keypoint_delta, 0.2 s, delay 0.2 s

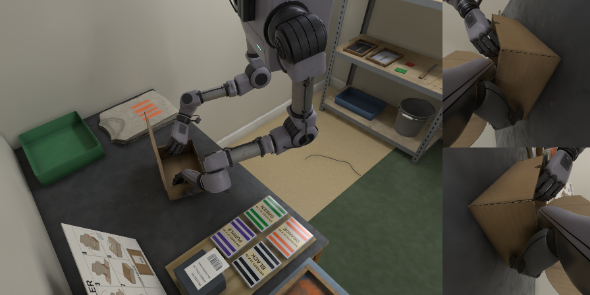R -273 944 937, -64 74 -20, 26 -3 -96, 13, tips 11 33 123, 22 61 124, 5 62 125, -12 63 122, -32 64 109. L -200 944 717, -64 76 -15, 30 7 -95, 14, tips 12 -35 122, 22 -63 124, 5 -64 124, -12 -65 121, -32 -67 109. Base. Camera 978, -4 70 71, 100 6 0

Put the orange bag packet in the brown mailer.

R518425517509512501523510478t504493502i501508501m500505500r499504500l499504500 L524426505510507491505508513t503507502i501496501m500497501r500498500l500497500
